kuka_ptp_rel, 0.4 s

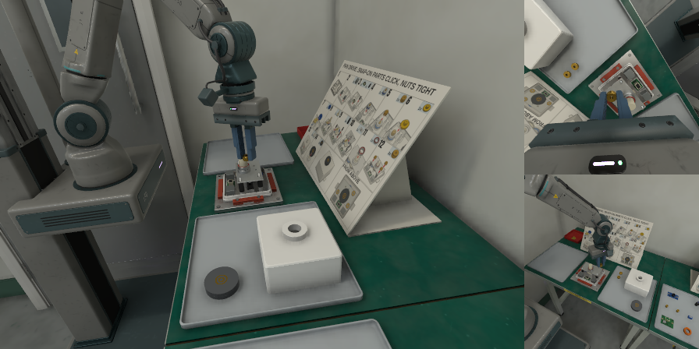R joints -15 21 -45 116 19 50 -96, 454 -169 126, 1 -1 -100, -82 57 -1, 17. Torso joints 449. Base. Camera 447 -750 376, 6 88 -47, 99 -11 -9

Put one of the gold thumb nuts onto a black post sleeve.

PTP_REL {A1 -5.59, A2 -7.46, A3 7.47, A4 7.66, A5 -7.29, A6 -4.35, A7 -24.53}
GRIP(0.0)
